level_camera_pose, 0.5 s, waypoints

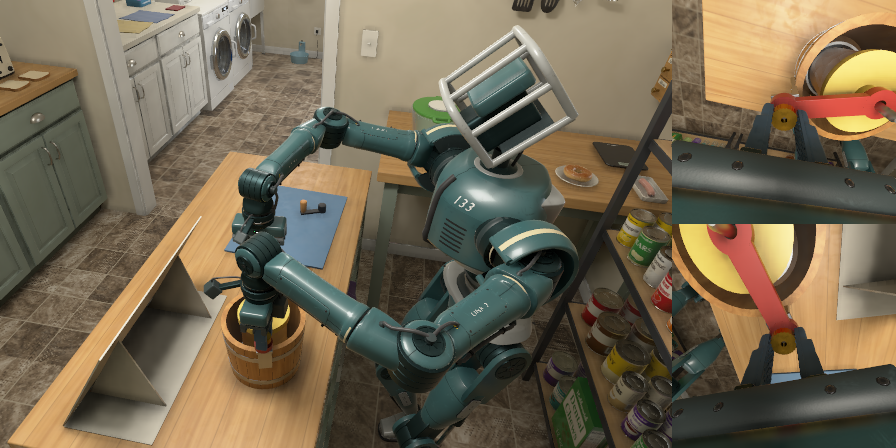R -128 707 781, 1 100 0, -100 1 6, 25. L -96 707 568, 1 100 -1, 15 1 99, 25. Base. Camera 1772, 4 60 80, 100 -6 0
R468677445501600500400501506025 L476677392501600499515501599025 B500500500

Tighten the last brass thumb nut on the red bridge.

R468677445501600500453501588000 L476677392501600500593499538000
